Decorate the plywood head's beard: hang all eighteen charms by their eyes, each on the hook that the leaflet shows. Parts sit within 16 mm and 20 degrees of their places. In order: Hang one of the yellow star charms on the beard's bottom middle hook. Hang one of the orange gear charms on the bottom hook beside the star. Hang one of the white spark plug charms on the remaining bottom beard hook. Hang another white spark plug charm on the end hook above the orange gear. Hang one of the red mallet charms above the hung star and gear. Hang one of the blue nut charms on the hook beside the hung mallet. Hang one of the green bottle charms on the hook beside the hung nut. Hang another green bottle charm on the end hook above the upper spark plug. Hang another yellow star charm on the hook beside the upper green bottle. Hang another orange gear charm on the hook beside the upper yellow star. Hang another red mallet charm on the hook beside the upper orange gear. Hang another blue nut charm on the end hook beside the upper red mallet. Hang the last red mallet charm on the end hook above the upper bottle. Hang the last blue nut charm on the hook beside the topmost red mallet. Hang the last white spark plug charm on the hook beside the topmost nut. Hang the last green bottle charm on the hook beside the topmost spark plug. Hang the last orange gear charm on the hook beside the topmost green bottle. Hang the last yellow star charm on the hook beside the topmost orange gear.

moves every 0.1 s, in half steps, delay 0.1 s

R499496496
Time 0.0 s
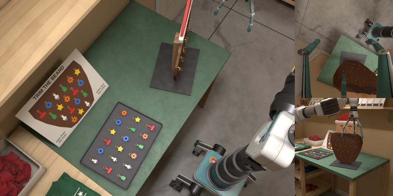C567 R592760461500600500444500417175t500404700i583548700m417548700e678701430

B500503499
B499510496
B498520492
B497531489
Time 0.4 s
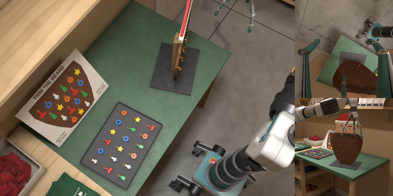C567 R593761459500600499443499418175t500404700i583548700m417548700e677701425

R491490487 B496541485
B495549482
R488492490 B495555480
B495559478
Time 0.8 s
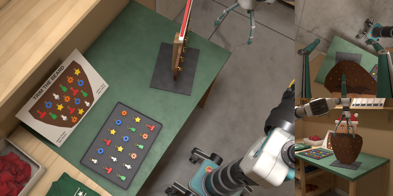C567 R590760439500600500439500421175t500404700i583548700m417548700e673701403

B494562476
B494564475
B494566475
B494565475
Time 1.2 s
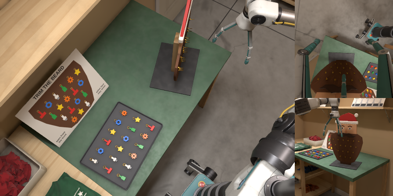C567 R586760415500600500433500426175t500404700i583548700m417548700e666701373

B495563476
B495559478
B495554480
B495547483
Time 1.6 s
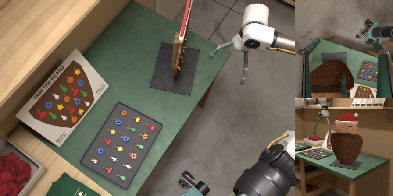C567 R578760390500600500427500431175t500404700i583548700m417548700e657702345

R504500502 B496538485
B497529488
B499520492
B499510497
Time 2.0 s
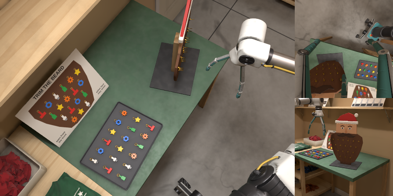C567 R576760381500600500425500434175t500404700i583548700m417548700e652702331

hold
hold
hold
hold
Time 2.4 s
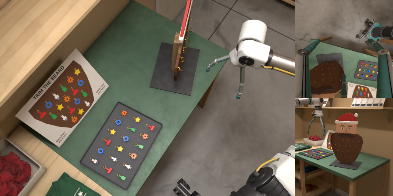C567 R577760382500600500425500434175t500404700i583548700m417548700e652702331

hold
hold
hold
hold
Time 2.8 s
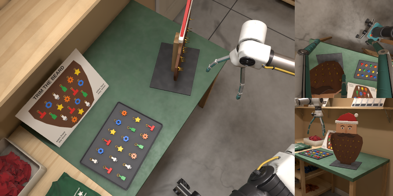C567 R576760381500600500425500434175t500404700i583548700m417548700e651702331

hold
hold
R504496502504502496500t500503500i497499500m503499500
R511496506512506492500t500509500i492496500m508496500
R526496517522512485500t500512500i490494500m510494500
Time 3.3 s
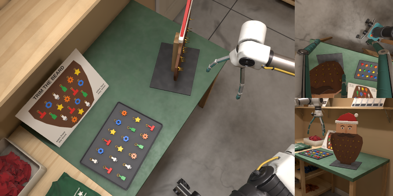C567 R578760383503600504424505435165t500411700i577545700m423545700e652701330

R538496527532518479500t500511500i491494500m509494500
R548494543545522478500t500511500i491494500m509494500
R552492558555522480500t500511500i491495500m509495500
R553492573561518487500t500511500i491495500m509495500
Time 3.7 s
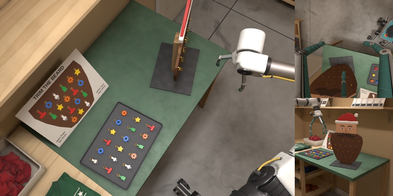C567 R587759393517594529419530450136t500426700i565537700m435537700e653693326

R551492583566514492500t500511500i490495500m510495500
R540494591568502500500t500511500i490495500m510495500
R525498593565488506500t500511500i490494500m510494500
R507504585558470510500t500511500i490494500m510494500
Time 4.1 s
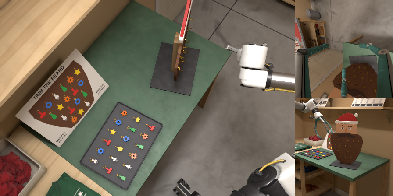C567 R593758409518579558418545465110t500439700i553531700m446531700e657687318

R494514568549454509500t500511500i490494500m510494500
R478528541538442506500t500511500i490494500m510494500
R470538514527436500500t500512500i490494500m510494500
R465544488517432495500t500512500i490494500m510494500
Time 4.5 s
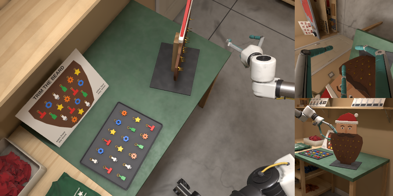C567 R588762420491562578431552450076t500457700i539523700m461523700e661686310

R465546470512430492500t500512500i490494500m510494500
R465546453508430488500t500512500i489494500m511494500
R466544442506430486500t500512500i489494500m511494500
R465540435505432485500t500506500i495497500m505497500
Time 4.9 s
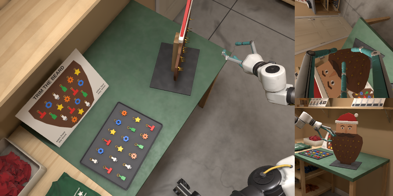C567 R582769414467560573456558432049t500471700i527516700m473516700e665687303

R465536429505432485500t500504500i495497500m505497500
R464528427506432483500t500504499i495497499m505497499
R464522425509432483500t500510497i488493496m512493496
R464516427511432485500t500499500i499499500m501499500
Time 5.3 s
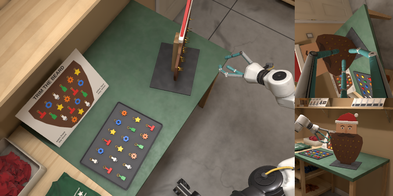C567 R575775401447561558491564424031t500478698i519511698m481511698e667688299

R459510429513432485500t500496501
R457506431513434485500i505503502m495503502
R454504434516434485500
R451502437516434485500e495506521
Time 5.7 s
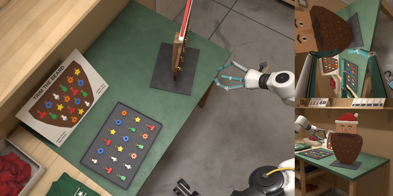C567 R566777386432563537530570436037t500475699i521512700m479512700e668689298

R449500441519434485500e489504529
R446500444519434485500
R442502445519434485500
R439506445518434487500
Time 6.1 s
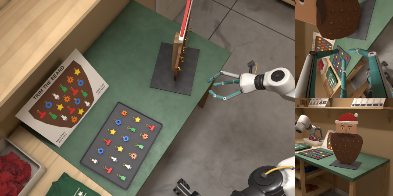C567 R556778375427566516557572462037t500475699i521512700m479512700e666689304

R436510445518434487500
R432514446518434487500
R429518443519434488500
R426524440517434490500
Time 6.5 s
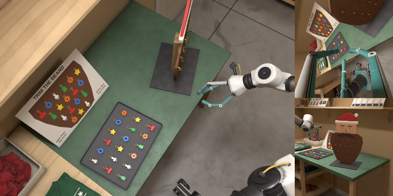C567 R546781366429571498571570491037t500475699i521512700m479512700e661692315

R422530435517434492500
R420538430517432492500
R416546425519432494500
R413556422520436492500
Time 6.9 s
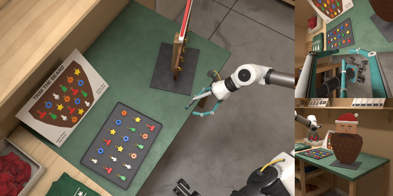C567 R532789351439576476569565532037t500475699i521512700m479512700e654707329

R407562422522442491500
R397564434525452488500e405674571
R385562451528462483500e379664569
R372554473529474482500
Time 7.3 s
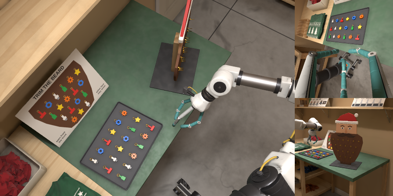C567 R518799341451582471561556556037t500475699i521512700m479513700e639737341

R363544489529484479500
R360536506526494479500
R358528513525502477500
R359526517522508477500
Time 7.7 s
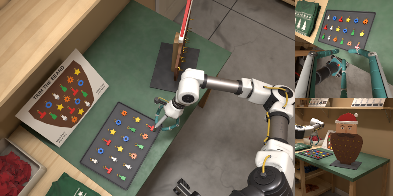C567 R495807342463591481563539567037t500475699i521512700m479513700e609755351

R359526517520514474500
R360530516517518471500
R362536512514522468500
R374542504513524467500
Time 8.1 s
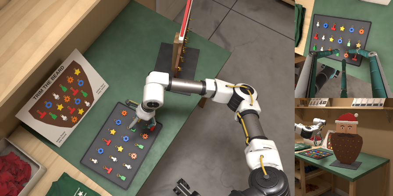C567 R472814346478597493574521564037t500475699i521512700m479512700e575757354

R390544498510526466500
R417540492508522471500
R445532490505518476500
R471520492503512486500
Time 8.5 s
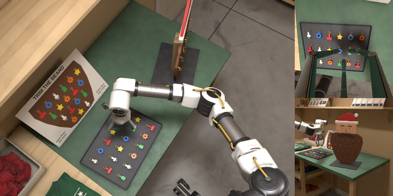C567 R456821346497600499584503554037t500475699i521512700m479512700e548756348

R486510494502506493500
hold
hold
hold
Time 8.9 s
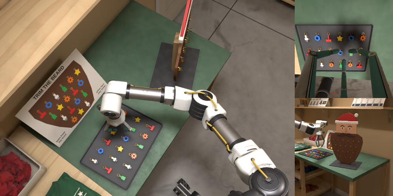C567 R455823346500600500586500552037t500475699i521512700m479512700e544755347

hold
hold
R499496496
R499496493
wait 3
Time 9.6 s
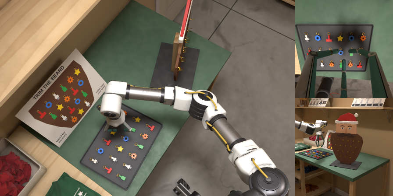C567 R455823345500600500586501552037t500475699i521512700m479512700e544755347

R500502508500502500500
R502506523
R504518545501506499500
R504530564501508499500
R503546581501508499500
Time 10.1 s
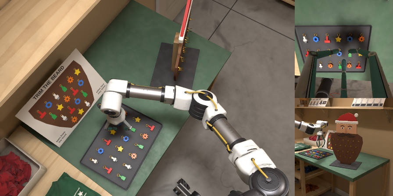C567 R455825350500600500587500550037t500475699i521512700m479512700e544755347

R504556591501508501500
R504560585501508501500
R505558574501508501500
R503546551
